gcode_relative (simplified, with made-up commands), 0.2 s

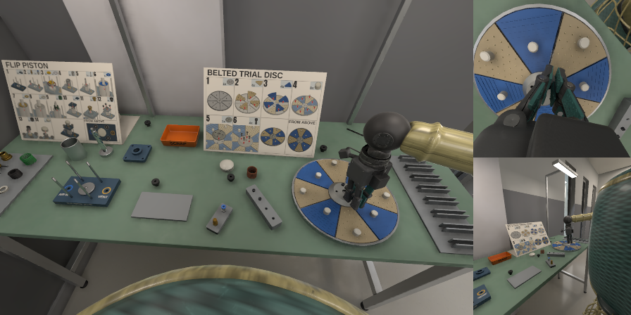R 553 -206 60, -11 -8 -99, -56 83 0, 8. Base. Head 17 47. Camera 127 22 599, 66 20 -73, 29 -96 0

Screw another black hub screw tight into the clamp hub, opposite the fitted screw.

G91 G1 X-2.6 Y7.0 Z-0.1 A0.0 B0.0 C-21.8 S0.0
